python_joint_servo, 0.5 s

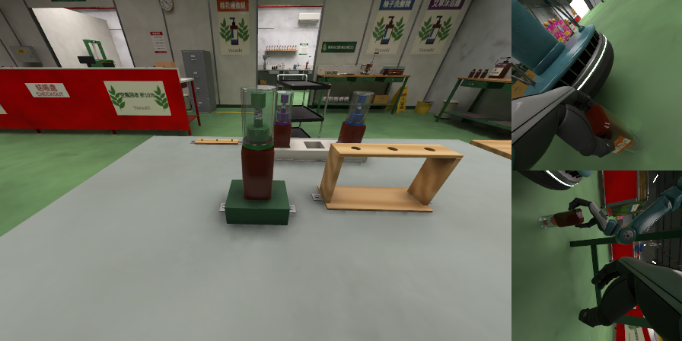R joints 47 5 -62 51 102 -29 -148, 486 74 293, 50 39 -77, -50 86 11, 52, tips 15 13 125, 24 80 126, 6 80 126. L joints 21 13 -20 48 44 -68 -151, 235 232 168, 0 0 -100, 79 61 0, 50, tips 15 -12 124, 24 -78 125, 7 -77 125. Torso joints 5. Base. Head 15 32. Camera 315 23 1068, 82 22 -53, 26 -97 0
right.servo_j([0.812, 0.089, -1.078, 0.882, 1.778, -0.515, -2.587])
right.gripper.move(0.052)
right.move_thumb(0.015, 0.013, 0.125)
right.move_index(0.024, 0.080, 0.126)
right.move_middle(0.006, 0.080, 0.126)
left.servo_j([0.371, 0.226, -0.352, 0.836, 0.765, -1.184, -2.634])
left.gripper.move(0.050)
left.move_thumb(0.015, -0.012, 0.124)
left.move_index(0.024, -0.078, 0.125)
left.move_middle(0.007, -0.077, 0.125)
torso.move(0.005)
base.move(0.000, 0.000, 0.000)
head.move(0.263, 0.559)

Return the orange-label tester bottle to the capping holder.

right.move_index(0.024, 0.081, 0.126)
left.servo_j([0.328, 0.250, -0.351, 0.945, 0.760, -1.227, -2.587])
left.gripper.move(0.035)
left.move_thumb(0.018, -0.046, 0.117)
left.move_index(0.023, -0.060, 0.121)
left.move_middle(0.005, -0.061, 0.120)
head.move(0.263, 0.561)
